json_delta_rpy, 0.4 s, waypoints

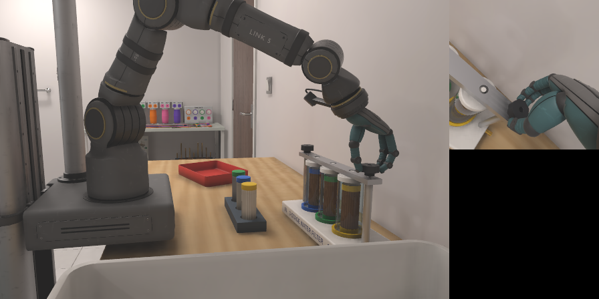R 535 -207 187, -1 -2 -100, 100 -6 -1, 28, tips 13 19 104, 20 59 105, 6 59 105. Base. Camera 144 -812 328, 18 97 -16, 98 -19 0

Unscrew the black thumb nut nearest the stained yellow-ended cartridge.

{"arm": {"position": {"x": 0.7, "y": 1.4, "z": 1.9}, "rotation": {"roll": 1.1, "pitch": -0.7, "yaw": 51.4}, "grip": 0.16, "thumb": {"thumb_x": 0.6, "thumb_y": 15.0, "thumb_z": -3.7}, "index": {"index_x": -1.0, "index_y": -8.8, "index_z": -2.0}, "middle": {"middle_x": -0.1, "middle_y": -7.9, "middle_z": -2.0}}, "base": {"forward": -0.2, "left": 0.1, "turn_left": 0.0}}
